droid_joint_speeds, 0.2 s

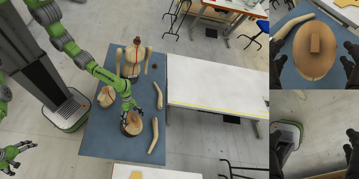R joints 32 -31 82 62 61 -146 106, 403 -381 195, 5 3 -100, 21 -98 -2, 126, tips 18 -73 147, 18 73 147, -18 73 147, -18 -73 147. L joints 1 14 46 41 37 -76 87, 741 153 193, 59 -23 -77, -35 -94 0, 118, tips 18 67 147, 18 -67 147, -18 -67 146, -18 67 147. Torso joints 774. Base. Camera 789 -114 1049, -17 46 -87, 80 58 15

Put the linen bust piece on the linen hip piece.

[-0.22, 0.58, -0.38, -0.26, -0.06, 0.36, -0.40, 0.13, 0.000, 0.044, 0.000, 0.000, -0.044, 0.001, 0.000, -0.044, 0.001, 0.000, 0.044, 0.001, 0.05, -0.28, 0.32, 0.20, 0.11, -0.30, 0.13, 0.06, 0.000, 0.000, 0.000, 0.000, 0.000, 0.000, 0.000, 0.000, 0.000, 0.000, 0.000, 0.000, 0.000, 0.000, 0.000, 0.00]
